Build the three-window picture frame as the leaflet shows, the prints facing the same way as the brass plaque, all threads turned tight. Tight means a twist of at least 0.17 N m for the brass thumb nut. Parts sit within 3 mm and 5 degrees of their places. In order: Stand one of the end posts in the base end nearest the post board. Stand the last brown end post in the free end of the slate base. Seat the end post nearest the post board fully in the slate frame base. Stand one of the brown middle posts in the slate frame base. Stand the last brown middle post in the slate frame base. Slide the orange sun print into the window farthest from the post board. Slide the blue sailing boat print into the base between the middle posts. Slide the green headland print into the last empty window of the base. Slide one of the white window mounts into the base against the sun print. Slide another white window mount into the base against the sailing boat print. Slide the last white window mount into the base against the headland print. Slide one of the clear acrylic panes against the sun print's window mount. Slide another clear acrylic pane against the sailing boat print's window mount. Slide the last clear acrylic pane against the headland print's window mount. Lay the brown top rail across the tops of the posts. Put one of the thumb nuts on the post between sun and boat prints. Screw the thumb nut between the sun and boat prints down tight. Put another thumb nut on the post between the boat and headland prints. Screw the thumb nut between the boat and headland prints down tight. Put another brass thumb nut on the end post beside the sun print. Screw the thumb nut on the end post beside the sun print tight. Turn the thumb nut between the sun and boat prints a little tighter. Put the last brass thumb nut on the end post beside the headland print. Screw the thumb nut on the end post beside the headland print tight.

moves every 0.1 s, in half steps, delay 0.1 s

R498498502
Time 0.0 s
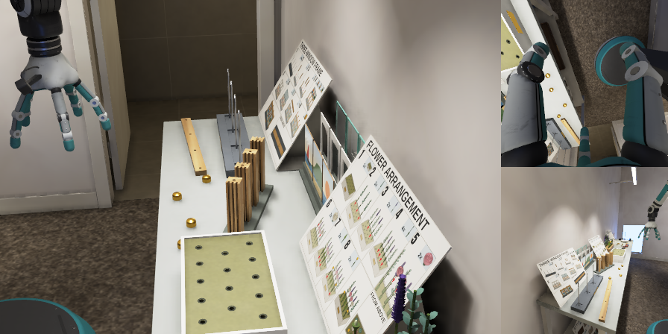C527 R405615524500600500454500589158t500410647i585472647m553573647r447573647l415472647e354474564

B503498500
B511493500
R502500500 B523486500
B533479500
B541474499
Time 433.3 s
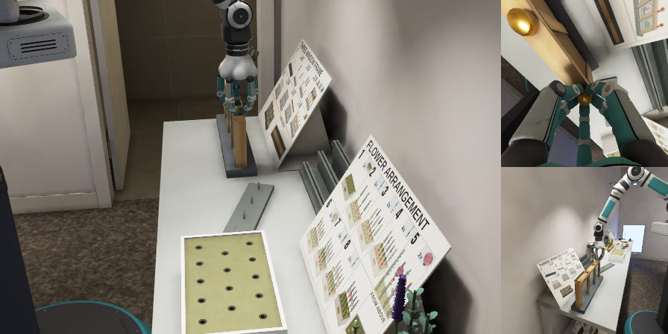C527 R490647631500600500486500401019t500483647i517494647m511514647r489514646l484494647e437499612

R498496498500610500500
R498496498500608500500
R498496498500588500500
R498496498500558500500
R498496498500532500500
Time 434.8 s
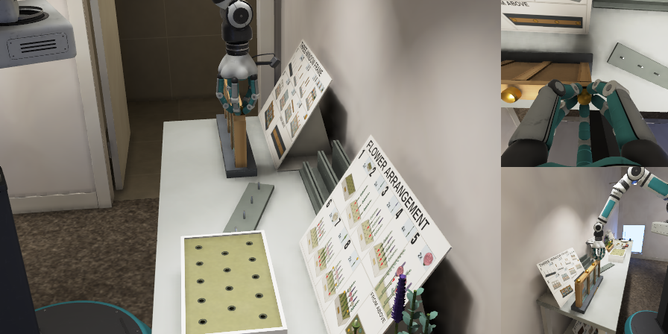C527 R490647630500600500440500420024t500480647i519494647m512516647r488516647l481494647e437499612

R498498498502398500500t500496499i504498499l496499499
R498498498502394500500r498502500
R498498498500392498500i502499500
R498498500500392498500
R498498500500392500500
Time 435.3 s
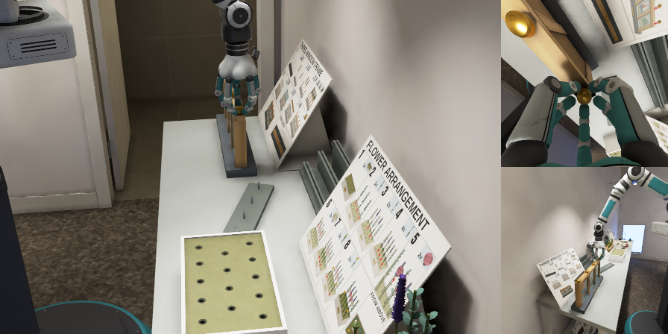C527 R490647630500600500532500405031t500476646i522492646m514519647r486519647l478493646e437499612

R500498498500392500500t500501500r501500500
R500500498500392500500i499500500l501500500
R498498498500392500500
R498498498500392500500
R498498498500392500500
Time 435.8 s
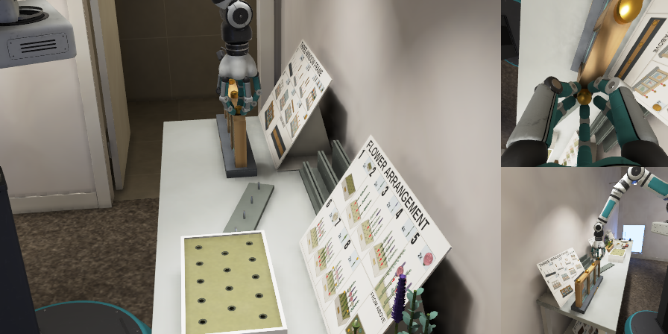C527 R490647630500600500599500486030t500477646i522492646m514519647r487519647l478493646e437499612

R498498498500392500500
R498498500500392500500
R498498500500392500500
R498498498500392500500
R498498498500392500500
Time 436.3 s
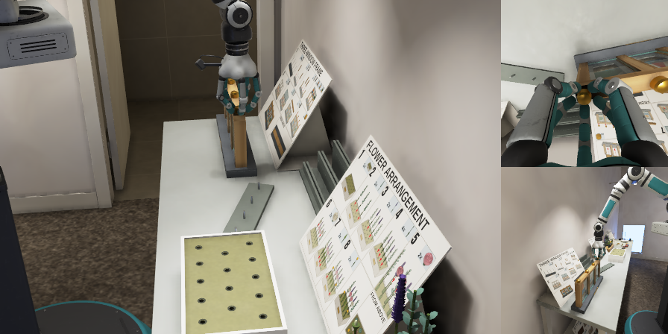C527 R490647631500600500573500569030t500477646i522492646m514519647r487519647l478493646e437499612

R500498498500392500500
R500498498500392500500
R498500498500392500500
R498500498500392498500
R498498500500392498500
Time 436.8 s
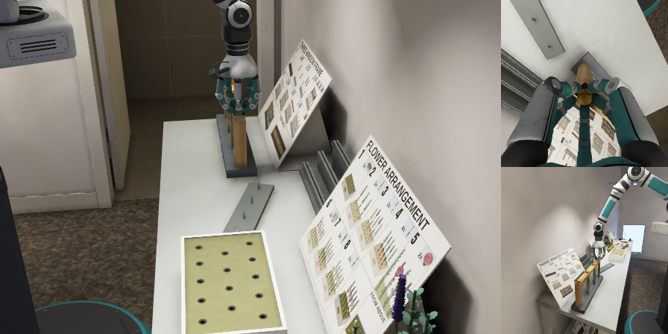C527 R490647630500600500482500598030t500477646i522492646m514519647r487519647l478493646e437499612

R498498500500392500500
R498498498500392500500
R498498498500392500500
R498498498500392500500
R498498498500392500500
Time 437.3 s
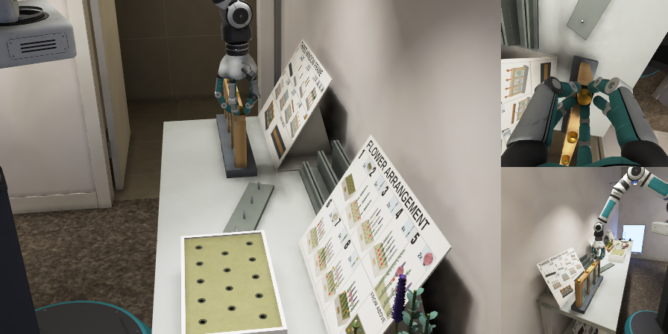C527 R490647631500600500407500538030t500477646i522492646m514519647r487519647l478493646e437499612

R498498498500410500500
R498498498500440500500
R498498500500468500500
hold
hold
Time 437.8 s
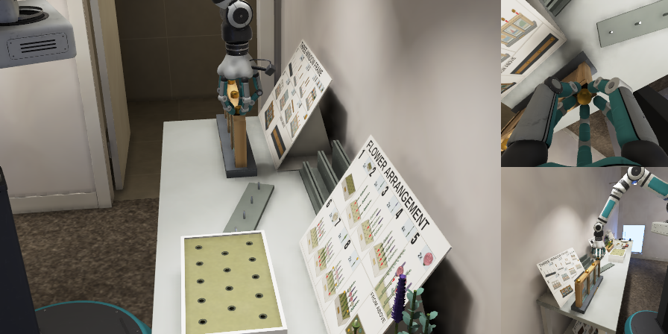C527 R490647631500600500401500489030t500477646i522492646m514519647r487519647l478493646e437499612

hold
Rt500503500i497502500m498497500r502497500l503501500
R498498498502506498500t500505500i496502500m497496500r503496500l504502500
R500498498502516498500i496502500m497496500r503496500l504502500
R500498498500530500500t500505500i495502500m497496500r503496500l504502500
R498498498500552502500t500499500i500500499m499500500r500499500l505501500
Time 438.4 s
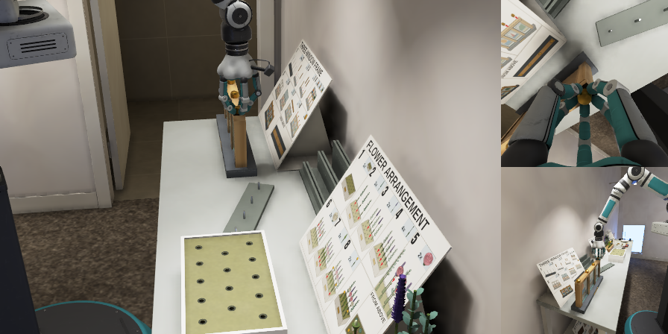C527 R490647631500600500400500506022t500482647i518494647m512515647r489516648l482495647e437499612

R498500498500572500500t500503498i495502497m497496497r503495497l504501498
R498500498500590500500t500509495i487504493m492489493r507488493l512503493
R498498498500602500500t500515492i481507489m488484488r511483488l518505488
R498498498500608500500t500515492i480507488m487483488r512482487l520506487
R498496498500608500500m487484488
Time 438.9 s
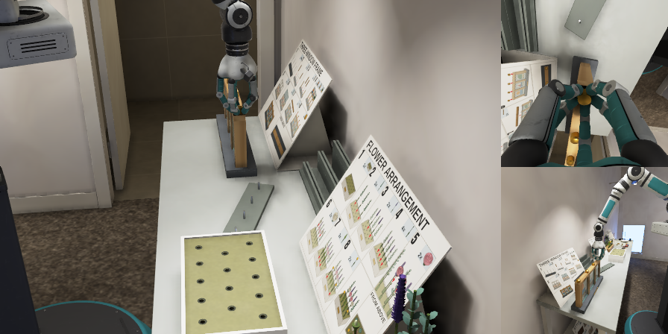C527 R490648631500600500441500581018t500483646i517495646m511514646r491515646l484495646e437499612

R498496498500608500500
R498496498500608500500
R498496498502608500500m488484488
R498496498502608500500
R498496498500608500500
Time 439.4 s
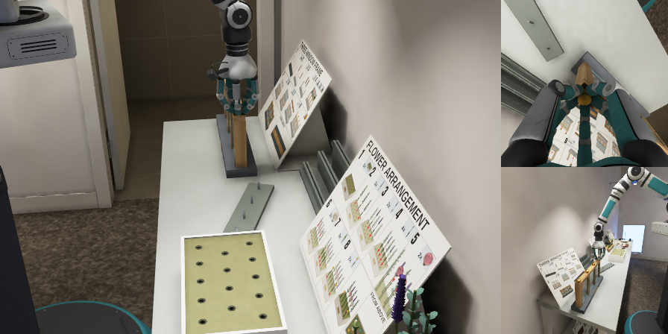C527 R490648630500600501536499593018t500483646i517495646m511514646r491515646l484495646e437499612

R498496498500608500500
R498496498500606500500
R498496498500592500500
R498496498502576500500
R498496498502570500500
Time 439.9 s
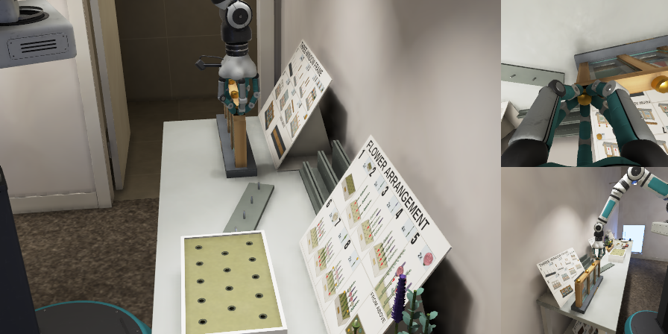C527 R490648630500600500591500541018t500483646i517495646m511514646r491515646l484495646e437499612

R498496498500568500500
R498496498500566500500
R498496498500566500500r510481487
R498496498500568500500
R498496498500568500500
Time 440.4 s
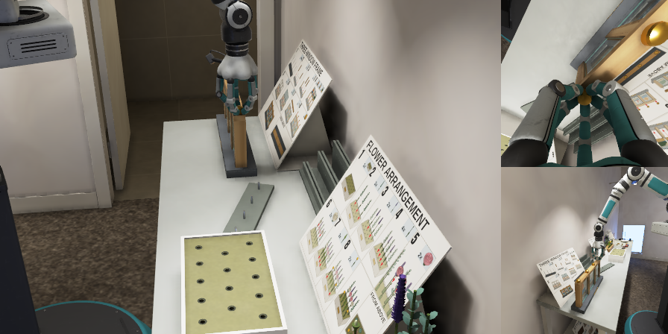C527 R490648630500600500598500479018t500483646i517495646m511514646r490514646l484495646e437499612

R498496498502568500500
R498496498502566500500
R498496498500566500500
R498496498500568500500
R498496498500568500500
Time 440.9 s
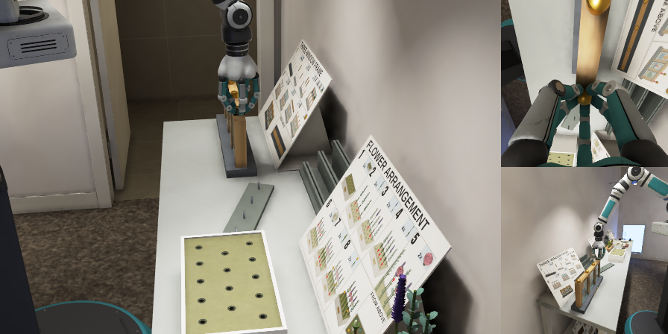C527 R490648630500600500567500426018t500483646i517495646m511514646r490514646l484495646e437499612

R498494498500568500500
R498496498500566500500
R498496498500562500500
R498494498500538500500
R498496498500514500500i481505489m488485489l519507488
